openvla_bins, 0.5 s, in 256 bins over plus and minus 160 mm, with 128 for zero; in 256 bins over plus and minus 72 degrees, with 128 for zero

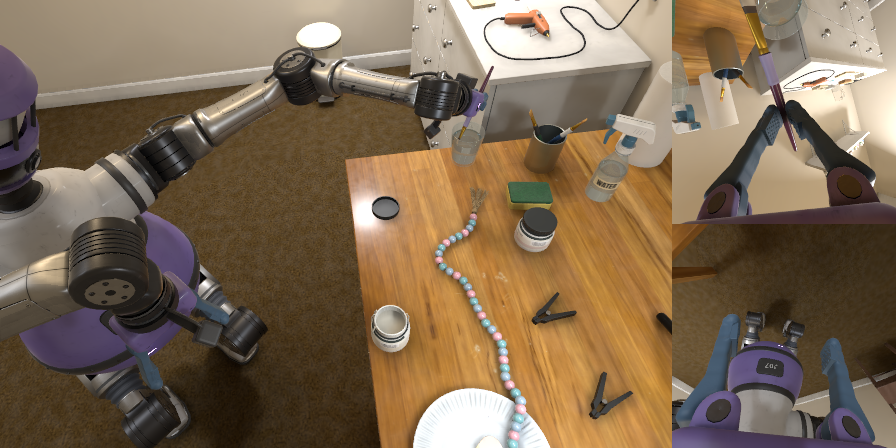R -203 165 586, 9 60 79, -65 64 -42, 100. L 306 -274 933, 60 -23 77, -74 -51 44, 7. Camera 1599, -9 -61 -79

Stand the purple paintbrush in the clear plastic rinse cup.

128 128 128 128 128 128 255 152 91 162 151 141 116 0
